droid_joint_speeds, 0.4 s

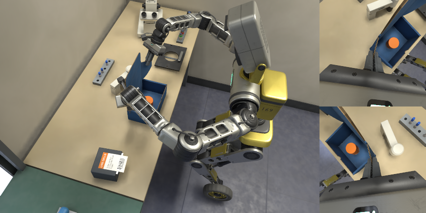R joints 94 36 -78 89 -86 75 -3, 541 -85 189, 28 42 -86, 83 -55 0, 2. L joints 112 47 -105 83 -62 67 -29, 553 194 189, 25 -43 -87, -87 -49 -1, 3. Torso joints 320. Base. Camera 270 835 1112, 12 -58 -81, -97 -24 3

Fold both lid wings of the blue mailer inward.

[0.18, -0.12, -0.20, 0.40, -0.57, 0.10, 1.68, 1.00, 0.39, 0.00, -0.39, 0.63, -0.63, -0.35, 1.80, 0.95, 0.000, 0.000, 0.000, 0.000]
